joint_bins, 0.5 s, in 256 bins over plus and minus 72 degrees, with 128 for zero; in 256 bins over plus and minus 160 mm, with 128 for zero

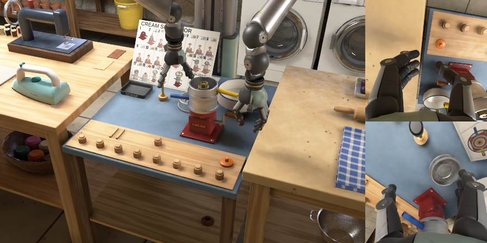R joints 84 8 -125 114 -58 -19 49, 323 -33 143, 0 0 -100, -80 60 0, 126, tips 0 -76 145, 23 74 147, 0 74 147, -23 74 147. L joints 93 38 -125 70 -59 13 -142, 606 361 204, -1 0 -100, 6 -100 0, 33, tips 0 28 145, 23 -22 147, 0 -22 146, -23 -23 147. Torso joints 867. Base. Camera 1735 573 1010, -76 -31 -58, -37 93 -1

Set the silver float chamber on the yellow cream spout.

108 111 125 108 129 120 143 255 128 128 128 128 128 128 128 128 128 128 128 128 128 127 128 127 128 128 128 42 128 123 127 128 130 127 128 130 127 128 130 127 128 128 128 128
